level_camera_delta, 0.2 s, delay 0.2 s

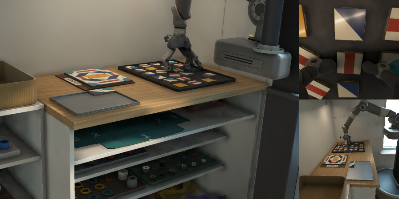R 153 485 2033, -1 100 -1, 82 2 57, 49, tips 0 -37 158, 30 124 157, 0 35 160, -30 125 157. Base. Camera 498, 1 30 95, 100 -4 0

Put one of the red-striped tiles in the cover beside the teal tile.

R500500500500500500490t500505500i500500500m500495500r500500500
